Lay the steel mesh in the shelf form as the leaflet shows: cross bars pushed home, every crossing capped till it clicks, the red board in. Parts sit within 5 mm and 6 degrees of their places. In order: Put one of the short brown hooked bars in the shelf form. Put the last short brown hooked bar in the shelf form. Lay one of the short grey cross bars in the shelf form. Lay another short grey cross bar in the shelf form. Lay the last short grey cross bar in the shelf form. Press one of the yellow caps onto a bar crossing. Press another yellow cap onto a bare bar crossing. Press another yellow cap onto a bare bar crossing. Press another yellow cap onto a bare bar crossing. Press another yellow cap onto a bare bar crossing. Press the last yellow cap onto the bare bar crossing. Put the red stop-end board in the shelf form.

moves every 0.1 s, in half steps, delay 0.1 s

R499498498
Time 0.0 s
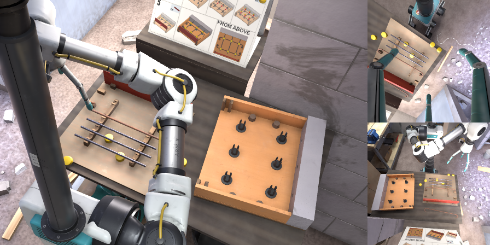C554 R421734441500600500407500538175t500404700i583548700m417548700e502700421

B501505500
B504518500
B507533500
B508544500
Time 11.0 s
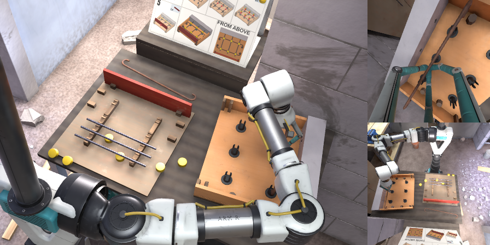C554 R595776430526596497408526531000t500492699i505503699m496503699e572712340

R509502492531494547500
R512502493537494553500
R512504493539494553500
R512508493538494552500
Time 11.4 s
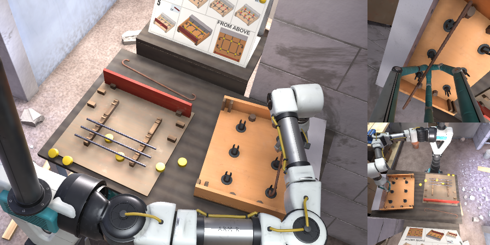C554 R595778431497599516405493529000t500492699i505503699m496503699e571714330

R510512494535494546500
R508520498527496533500
R505526501516498518500
R500530504
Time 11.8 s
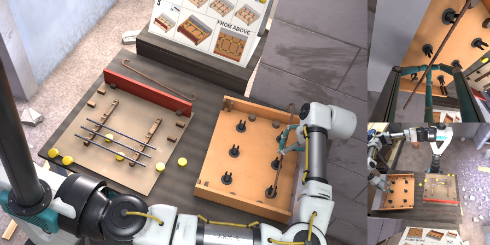C554 R596781431476592531408468523000t500492699i505502699m496503699e571715326

R498530508500500500500
R496530509492502491500
R496528509486504481500e504496521
R492524510479504469500
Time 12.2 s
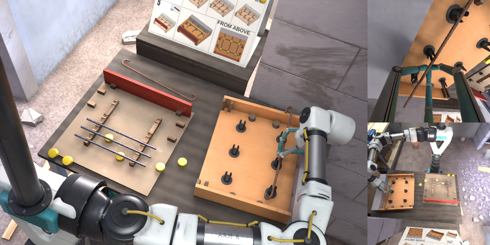C554 R596787433479593529408471525000t500492699i505502699m496502699e571716328

R490520511473504460500
R490516511474504462500
R492514510479504469500
R494506506488504479500t500501500i498499499m502499499
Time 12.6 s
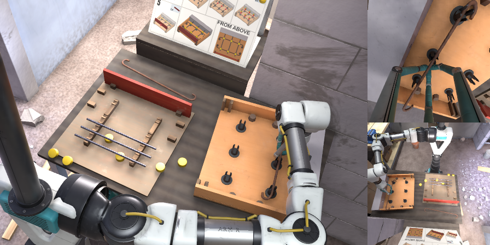C554 R597791434500599515405495530000t500492699i505502699m495502699e571715333

R497502502494502490500t500495500i505504500m495503500
Rt500491501i509506501m490506501
R497498499t500491501i509506501m491506501
Rt500495500
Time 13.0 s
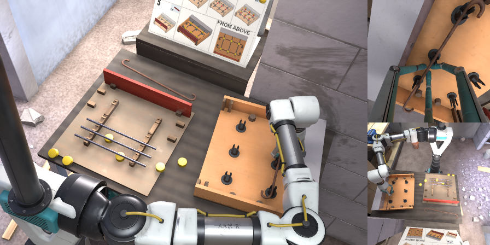C554 R597792434504599513405500530018t500484700i513507700m487507700e572715335

Rt500499500
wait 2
R497496499
R498494501
R498488501
R497478499t500499500i501501500m498501500
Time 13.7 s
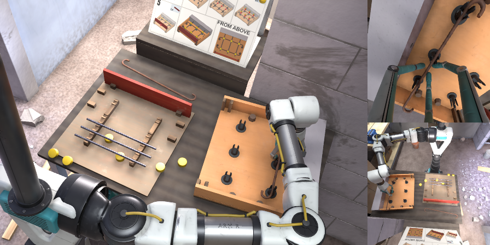C554 R597792434504599513405500530022t500483700i515509700m485509700e572715335

R497466495
R492460486t500499500
R485466467
R478478445
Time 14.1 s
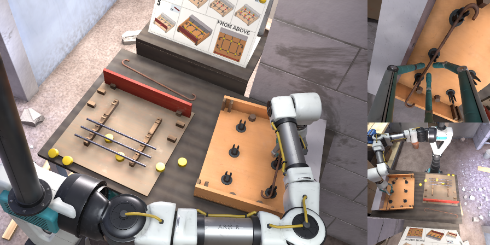C554 R596786432504599513405500530025t500481700i516510700m484510700e571714333

R472490428
R471498422
R472502431
R478502445
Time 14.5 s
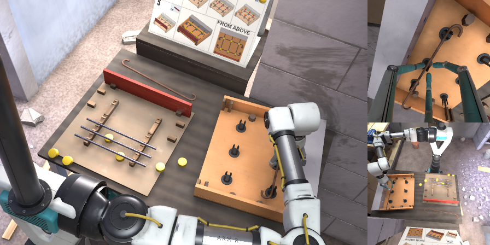C554 R592786420504599513405500530025t500481700i516510700m484510700e570715320

R485500467
hold
hold
R497496499
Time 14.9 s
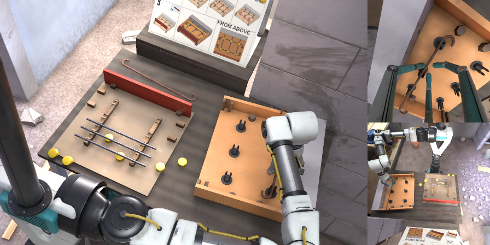C554 R590786416504599513405500530025t500481700i516510700m484510700e569716316

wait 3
R497504499
R497512499
R499524498
R500532500
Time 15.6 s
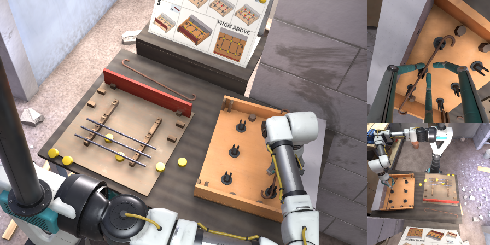C554 R590788416504599513405500530025t500481700i516510700m484510700e569716316

R498532501498500501500
R497526499
R497514499
hold
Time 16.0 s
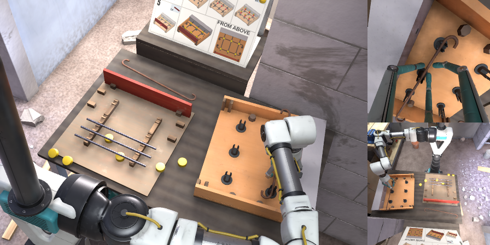C554 R591793416504599512405500530025t500481700i516510700m484510700e569717317

hold
Rt500503500i497498500m503498500
Rt500506500i495497500m505497500
Ri495497500m505497500
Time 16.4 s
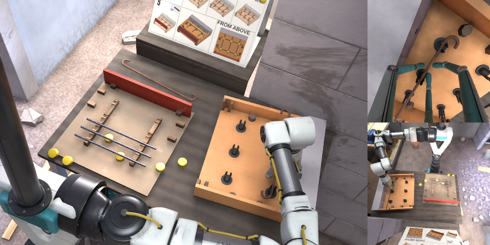C554 R591794416504599512405500530021t500483700i514509700m485509700e569717317

Rt500506500i495497500m505497500
Rt500506500i495497500m505497500
Rt500506500i495497500m505497500
Rt500500499i495497500m505497500
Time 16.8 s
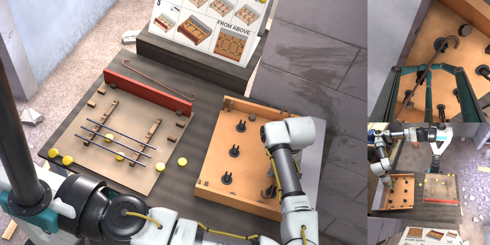C554 R591794416504599512405500530006t500490700i508505700m492505700e569717317

Rt500499499i495497499m505497499
Rt500506498i495497497m505497497
Rt500510497i493496496m507496496
Rt500509498
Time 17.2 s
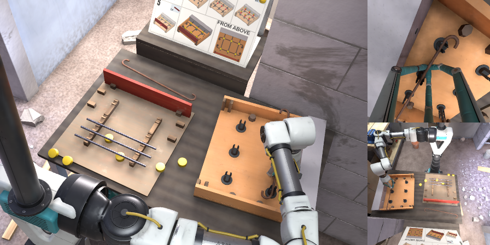C554 R591794416503599512405500530001t500491699i505503699m495503699e569717317

R497492499499500498500
R496488498497500499500
R493486492496500500500
R492488486
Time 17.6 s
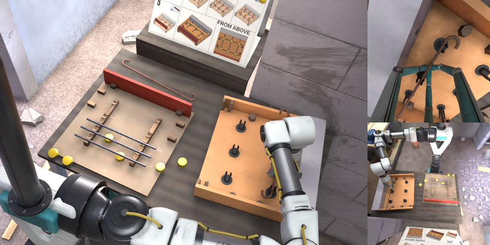C554 R591793416504599510405500530000t500493700i505503699m495503699e569717318

R490494480
R490500480502500499500
R492506484
R494508490504500500500t500506498i494496498
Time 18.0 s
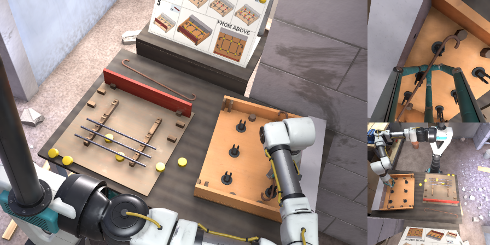C554 R590793413504599510405500530000t500493699i504503699m495503699e568717315

Rt500502499i498499499m502499499
R496500498t500495500i505503500m495503500
Rt500490500i510505500m491505500
Rt500490500i509505501m491505501
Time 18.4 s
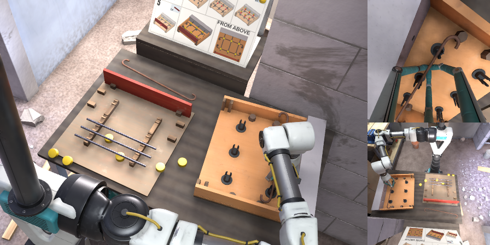C554 R589794412504599512405500530010t500487699i509505699m491506699e568717313

Rt500495500
hold
hold
hold
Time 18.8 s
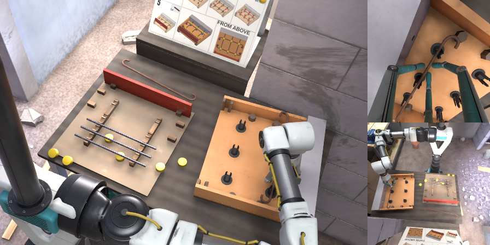C554 R589794412504599512405500530021t500482699i514508700m485509700e568717313

R496498498
R498496497
R497488495
R496476498
R497460499
R500450507t500499500i502501500m498501500
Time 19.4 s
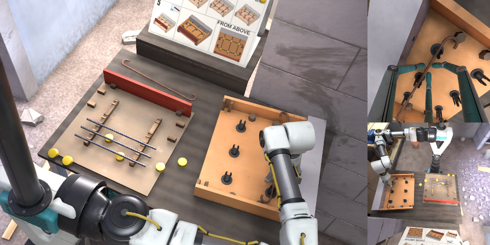C554 R589791412504599512405500530021t500482699i514508700m485509700e568717313

R508454528
R513468553
R520482575e518488576
R524492586
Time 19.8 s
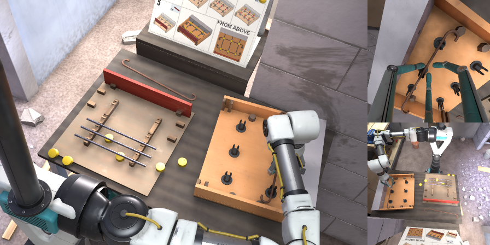C554 R592785419503599512405500530025t500481699i516509700m483510700e570716320

R527494591
R527498591
R523498580
R517498562
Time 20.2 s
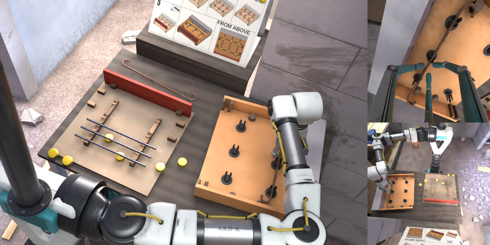C554 R597785435503599511405499530025t500481699i516509700m483510700e572714337

R509496534
R502496515
hold
hold
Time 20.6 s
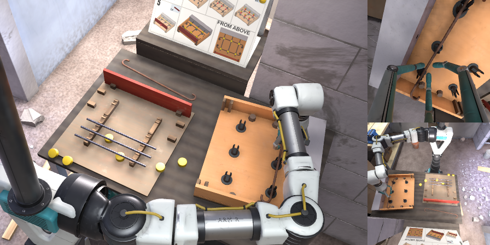C554 R598785439503599512405500530025t500481699i516509700m483510700e572714341

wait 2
R497502499
R497508499
R497516499
R497522499
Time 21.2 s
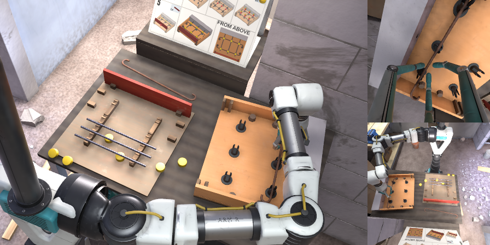C554 R598786439504599512405500530025t500481699i516509700m483510700e572714341

R497522499
R497516499
R497508499
hold
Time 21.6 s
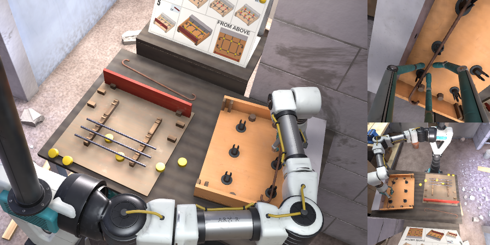C554 R598790440504599512405500530025t500481699i516509700m483510700e572715341

hold
Rt500503500i497498500m503498500
Rt500505500i495497500m505497500
Rt500505500i495497500m505497500
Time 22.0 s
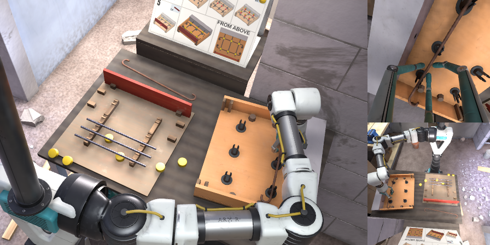C554 R598790440504599512405500530021t500483699i515508700m485509700e572715341

Rt500505500i495497500m505497500
Rt500505500i495497500m505497500
Rt500505500i495497500m505497500
Rt500501500i495497500m505497500
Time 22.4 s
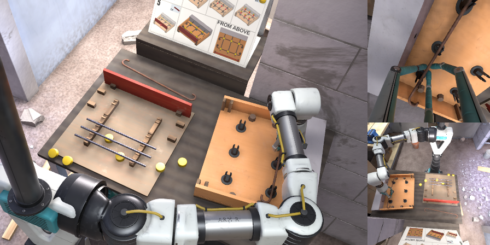C554 R598790440504599512405500530007t500490700i508504700m492505700e572715341

Rt500499500i495497500m505497500
Rt500504499i496498498m504498498
Rt500508497i493496496m507496496
hold
R497496495t500507498i493496497m507496497
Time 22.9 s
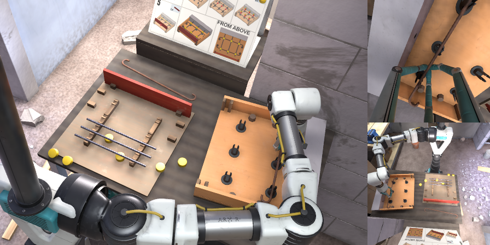C554 R598791440504599512405500530000t500492699i505503699m495503699e572715341

R494496490
R492498484
R491500482499500498500
R493508485496500500500
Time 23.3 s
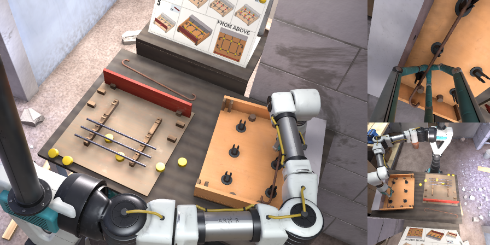C554 R598791438504599512405500530000t500492699i505503699m495503699e572716339

R494514490489500502500
R495520496486500504500e499498533
R497522499484500505500
R498520501486500504500
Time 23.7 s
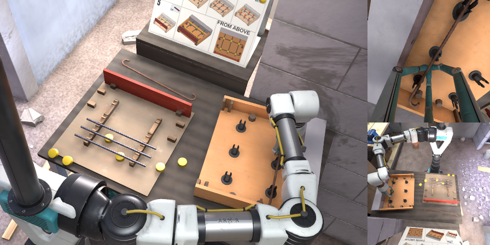C554 R597794436502600506405501530000t500493699i505502699m495503699e572715343

R497514499490500503500
R497508499494500501500
hold
hold
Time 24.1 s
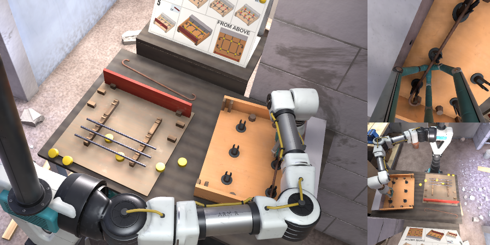C554 R597797436500600500405500530000t500493699i505503699m495503699e571716347

hold
Rt500504499i495497498m505497498
R497494499t500498499i501501499m499501499
R497492499t500492500i508505500m492505500
R497488499t500490500i510506500m490506500
R495472499
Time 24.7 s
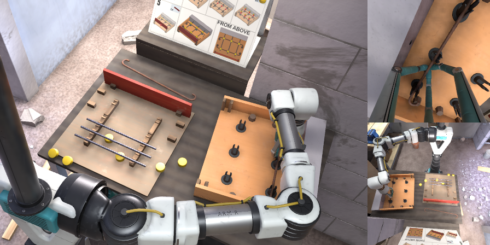C554 R597797436501600500405500530010t500487699i509505699m491506699e571716347

R492452502
R481424511500494500500
R463406525500488500500
R435412547500478500500e496474540
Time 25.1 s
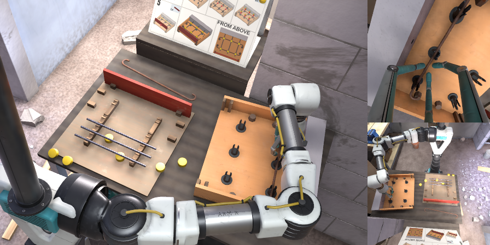C554 R596788437500600500404500529022t500482699i515509699m485509699e571713348

R409434567498470501500e491472559
R391460583498462501500
R378480593500460500500
R372492594500458500500
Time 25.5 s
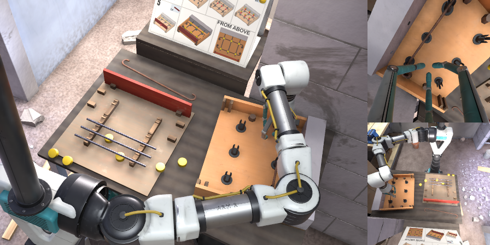C554 R581778449500600500401500511022t500482699i515509699m485509699e569709359

R371496595500456500500e475498594
R371498595500456500500e469494596
R371498595500456500500e463492600
R371496595500456500500e456496604
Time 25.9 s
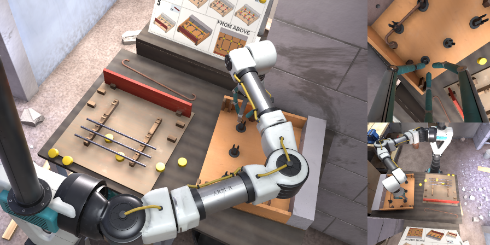C554 R559778465501600500401500485022t500482699i515509699m485509699e564708375

R372496597500456500500e448498604
R372498597503456501500e442500605
R372496597503456501500e433500606
R371496595503458501500e427502603
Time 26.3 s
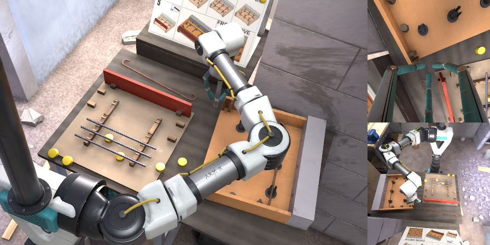C554 R538778482500600500408500460022t500482699i515509699m485509699e554707394

R371496595500456500500e415502603
R372498597500456500500e405506602
R372498597502456499500e396504598
R371500595502458499500e386506593
